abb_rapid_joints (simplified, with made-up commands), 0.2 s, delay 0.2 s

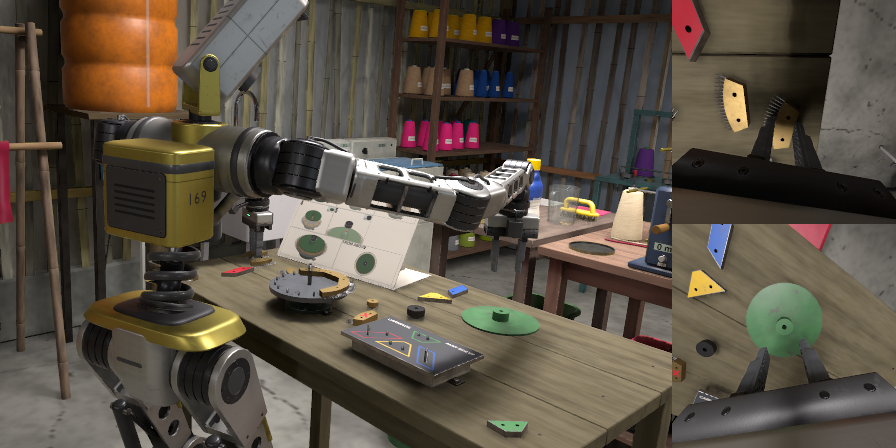R joints 70 54 -58 57 -108 96 -28, 517 -481 131, 0 0 -100, 44 -90 0, 42. L joints 80 26 -102 48 -86 72 -9, 584 249 21, 0 0 -100, 52 85 0, 25. Torso joints 414. Base. Camera -916 -806 534, 86 46 -22, 48 -87 6
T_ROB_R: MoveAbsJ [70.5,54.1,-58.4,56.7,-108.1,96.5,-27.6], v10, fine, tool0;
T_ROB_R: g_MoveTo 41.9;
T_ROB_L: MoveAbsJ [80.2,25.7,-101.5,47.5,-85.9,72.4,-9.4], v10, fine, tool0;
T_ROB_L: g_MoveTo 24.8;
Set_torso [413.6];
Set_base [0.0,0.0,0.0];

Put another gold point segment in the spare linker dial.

T_ROB_R: MoveAbsJ [70.4,54.2,-58.4,56.8,-108.1,96.4,-27.6], v10, fine, tool0;
T_ROB_L: MoveAbsJ [86.6,31.9,-101.7,66.2,-87.3,76.4,-5.8], v400, fine, tool0;
T_ROB_L: g_MoveTo 0.3;
Set_base [-0.1,0.0,0.0];
